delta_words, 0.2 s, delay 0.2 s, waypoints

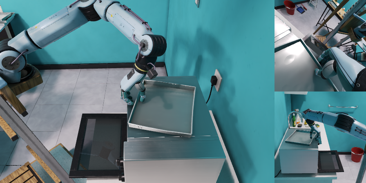R -9 615 678, 24 97 3, -96 24 -13, 27, tips 15 25 124, 21 66 125, 4 68 125, -13 68 122, -28 70 109. Camera 893, -1 64 77, 100 1 0

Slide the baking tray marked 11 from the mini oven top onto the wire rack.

R right 1 up 1 away 6 cw 5 open 1t500500500i500504501m500500500r500500500l500500500
